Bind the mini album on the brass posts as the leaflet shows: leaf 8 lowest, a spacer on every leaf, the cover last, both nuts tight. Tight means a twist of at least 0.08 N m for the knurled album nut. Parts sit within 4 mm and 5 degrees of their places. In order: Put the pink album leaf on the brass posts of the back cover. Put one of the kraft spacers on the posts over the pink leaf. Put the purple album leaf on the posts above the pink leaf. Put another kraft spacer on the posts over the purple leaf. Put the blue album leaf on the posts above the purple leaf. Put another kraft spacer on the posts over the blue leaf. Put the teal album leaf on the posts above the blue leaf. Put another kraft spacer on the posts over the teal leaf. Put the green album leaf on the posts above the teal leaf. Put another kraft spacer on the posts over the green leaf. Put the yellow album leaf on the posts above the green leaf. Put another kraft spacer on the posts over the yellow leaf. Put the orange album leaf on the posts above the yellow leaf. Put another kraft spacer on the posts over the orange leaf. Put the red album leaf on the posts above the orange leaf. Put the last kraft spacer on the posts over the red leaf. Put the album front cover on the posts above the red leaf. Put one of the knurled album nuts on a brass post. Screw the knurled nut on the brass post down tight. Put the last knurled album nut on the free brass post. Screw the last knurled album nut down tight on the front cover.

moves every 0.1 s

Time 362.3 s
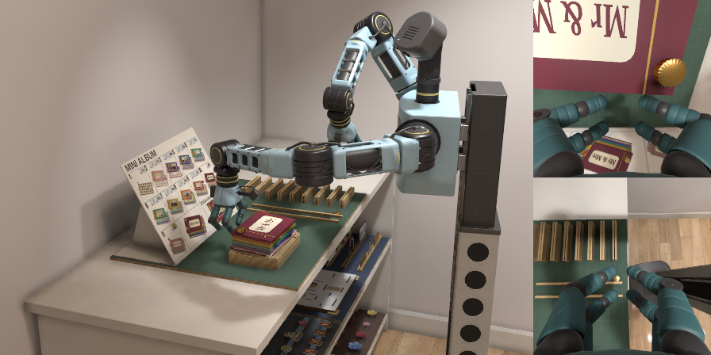C519 R553670779517588545593500464011t519487630i519514631m481514631r481486631e576582811 L467704715501600499463500407033t518526610i519476609m481476609r481524610e522641662

L501471499500497501500
L503469496500494502500
L505477490500488502500
L506487486500483503500
L507495483500479503500
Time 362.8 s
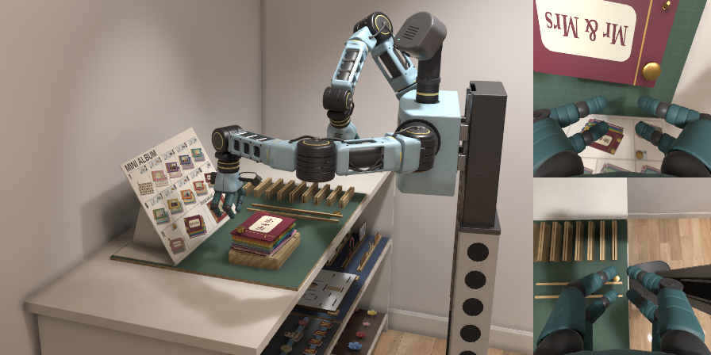C519 R553671779517588545593500464011t519487630i519514631m481514631r481486631e576582811 L468694712498600500475499403032t518525609i519476609m481476609r481524610e524637658

L507499482500478503500
L507500482501477503500
L507500482501478503500
L507500482500478503500
L508500482500478503500
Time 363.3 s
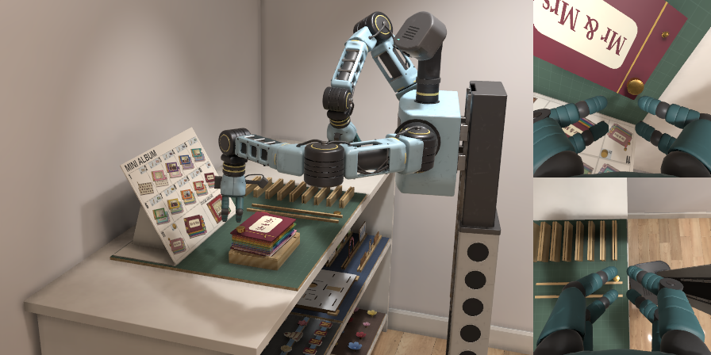C519 R553671779517588545593500464011t519487630i519514631m481514631r481486631e576582811 L470694704493600499508500400032t518525609i519476609m481476609r481524610e528637650

L507500485500480503500
L506499488500484502500
L504499493500490501500
hold
hold
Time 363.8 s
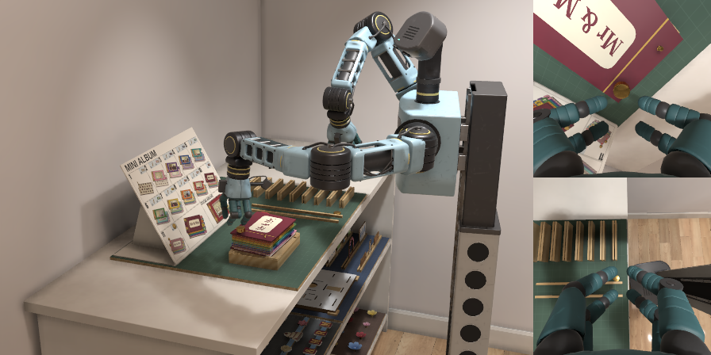C519 R553671779517588545593500464011t519487630i519514631m481514631r481486631e576582811 L472694699490600498529500404032t518525609i519476609m481476609r481524610e531637646

hold
hold
hold
L501499501
L501499502
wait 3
L501504500t500499500r500499500
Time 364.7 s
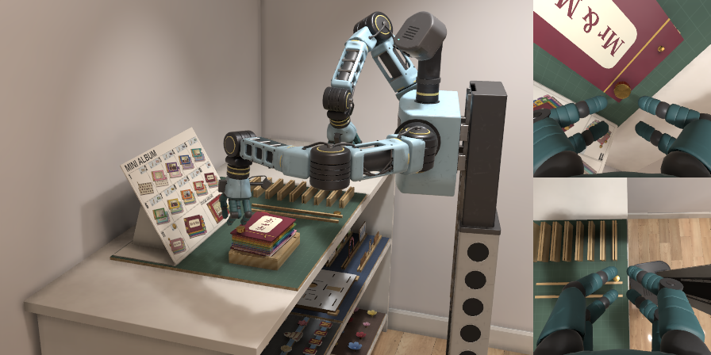C519 R553671779517588545593500464011t519487630i519514631m481514631r481486631e576582811 L472694700491600497529500404032t518525609i519476609m481476609r481524610e531637646

L502509501t500497499i500505498m500504498r500495498
L502512501t500497500i500502500m500502500r500498500
L502513501t500496498i500506497m500506497r500494497
L501512501t500496500i500504500m500504500r500496500
L502511501t500495501i500504501m500504501r500496501
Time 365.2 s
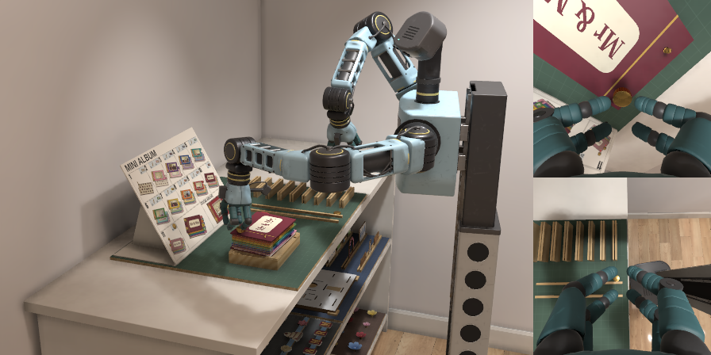C519 R553671779517588545593500464011t519487630i519514631m481514631r481486631e576582811 L472699700491600497529500404023t518520608i519481608m481480608r481519608e531639646

L502507501t500496501i500503501m500504501r500496501
Lt500496500i500503501m500504501
Lt500496496i500507495m500507495r500493495
Lt500492493i500514489m500512490r500487490
Lt500491493i500515488m500512490r500487490
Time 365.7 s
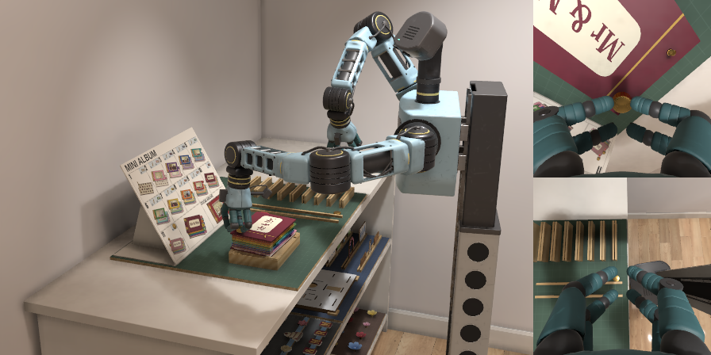C519 R553671779517588545593500464011t519487630i519514631m481514631r481486631e576582811 L473701700491600497529500404016t518516608i519484608m481489605r481511605e531640646

Lt500493495i500513491m500507495r500493495
Lt500493497i500511494m500501502r500499502
L500499500r500500502
Lt500496498i500506497m500501500r500500501
Lt500500499i500500499m500501498r500499498
Lt500502499i500498499m500499498r500501498
Lt500504499i500496499m500496498r500503498
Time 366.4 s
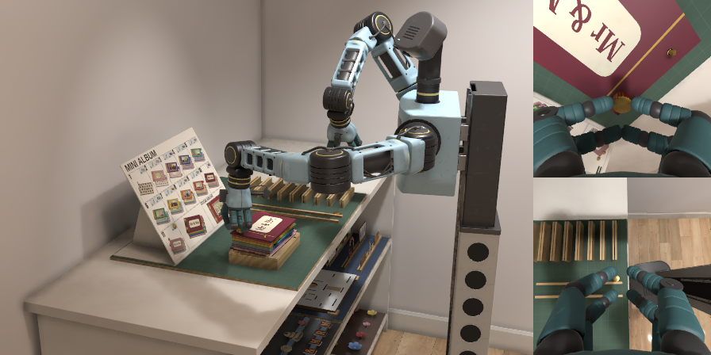C519 R553671779517588545593500464011t519487630i519514631m481514631r481486631e576582811 L472701700490600497529500404018t518517607i519483608m481493603r481507603e531640646

Lt500504500i500496499m500495499r500504499
hold
Lt500501501i500499501m500494503r500508503
Lm500493504r500509505
Li500499501m500493505r500509505
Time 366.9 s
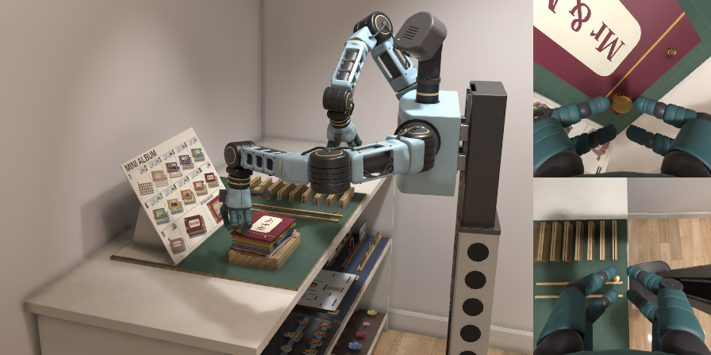C519 R553671779517588545593500464011t519487630i519514631m481514631r481486631e576582811 L472701700490600497529500404025t518521608i519479608m481485604r481514604e531640646

L499499500t500501501i500499501m500494504r500507504
Lt500496501i500504501m500502503r500498503
Li500504501m500503502r500497502
Lt500495500i500504500
Lt500499500i500501500m500500501r500500501
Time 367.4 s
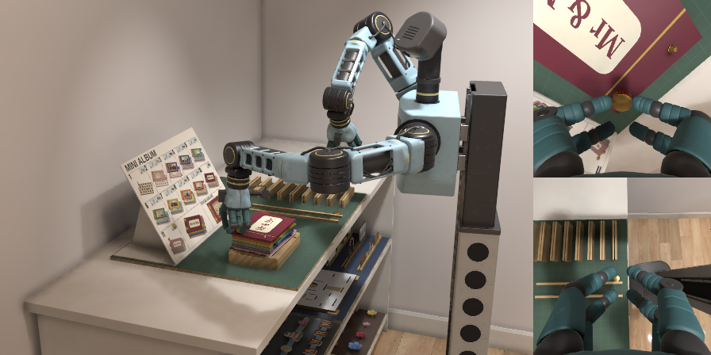C519 R553671779517588545593500464011t519487630i519514631m481514631r481486631e576582811 L472701699491600497529500404019t518517609i519482609m481484609r481516609e530640646

Lt500496497i500507496m500506496r500494496
Lt500492494i500513491m500512491r500488491
Lt500490492i500515488m500514489r500486489
Lt500492494i500513491m500508494r500492494
Lt500491495i500513492m500503500r500497500
Lt500492496i500511494m500501502r500499502
Lt500493497i500510495m500500502r500500502
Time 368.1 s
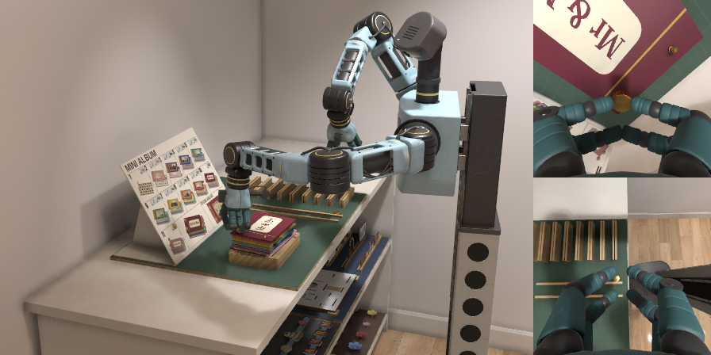C519 R553670779517588545593500464011t519487630i519514631m481514631r481486631e576582811 L472701699490600498529500404016t519516608i519484608m481494603r481507603e530640646

Lt500494497i500509495m500499501r500501501
Lt500495498i500508496m500498502r500502502
Lt500496498i500506497m500497502r500503502
Li500505497m500497502r500503502
Lt500497499i500505498m500497502r500503502
Li500504498
L500499502500507500500
L500500504500517500500i500505497
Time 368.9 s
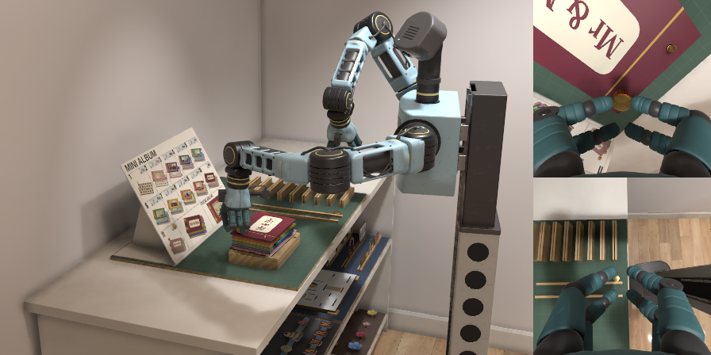C519 R553671779517588545593500464011t519487630i519514631m481514631r481486631e576582811 L472701700490600498525500403017t519517609i519483609m481489607r481511607e530640646

L499500506500531500500e499499501
L500500509500543500500e498497501
L501499510500550501500
L503499511500553501500
L505500511500554500500
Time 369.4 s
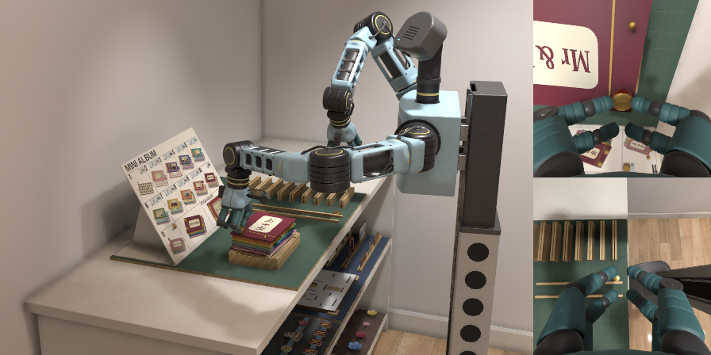C519 R553671779517588545593500464011t519487630i519514631m481514631r481486631e576582811 L472701703491599504461500408017t519517609i519483609m481489607r481511607e530639646

L506500511500555500500
L508500510500555500500
L509499509500555500500
L511499507500555501500
L512499505500555501500
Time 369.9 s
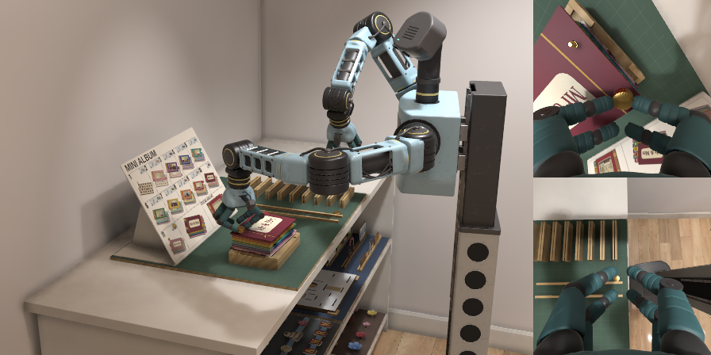C519 R553671779517588545593500464011t519487630i519514631m481514631r481486631e576582812 L475701706497599510406500466016t519517609i519484608m481489607r481511607e530640647

L512499503500555500500
L512499501500554500500e499498501
L512499500500554500500
L512499498500554500500
L511499497500555500500i500503499
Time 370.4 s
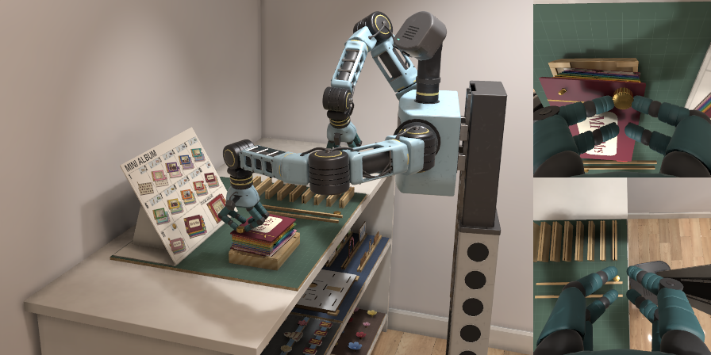C519 R553671779517588545593500464011t519487630i519514631m481514631r481486631e576582811 L479701706505599509410500545016t519517609i519484608m481489607r481511607e530640646

L511499495500555500500
L509499494500555501500
L508499493500555501500t500497498m500499500r500501500
L507500492499555500500
L505500491499555500500
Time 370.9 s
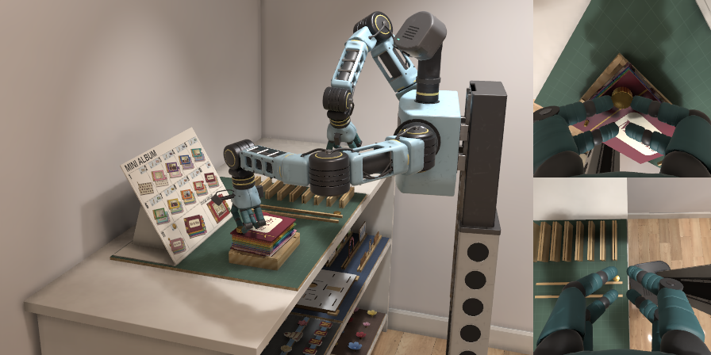C519 R553670779517588545593500464011t519487630i519514631m481514631r481486631e576582811 L483701703510599503471500596016t519516609i519483609m481488607r481512607e530641646

L503500490499555500500e499497501
L502499490500555500500i500504498
L500499490500555500500i500505497m500501499r500499499
L498499491500555500500t500497498
L496499492500555500500i500506497
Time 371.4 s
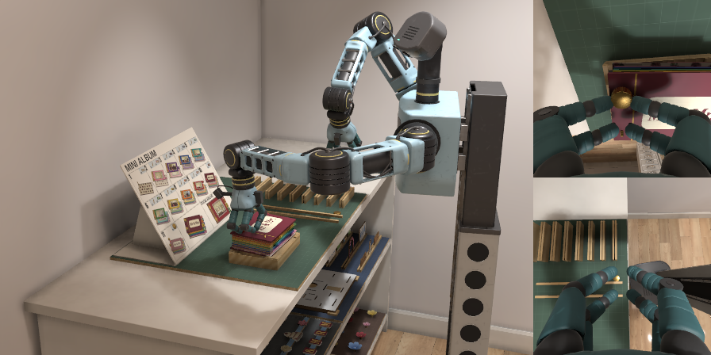C519 R553671779517588545593500464011t519487630i519514631m481514631r481486631e576582811 L482701698509599495550500587016t519516609i519483609m481489606r481511606e530640646

L495499493500555501500
L494499494500555501500m500501500
L493499495499555501500
L492499497499555500500
L491499499499555500500e498496502
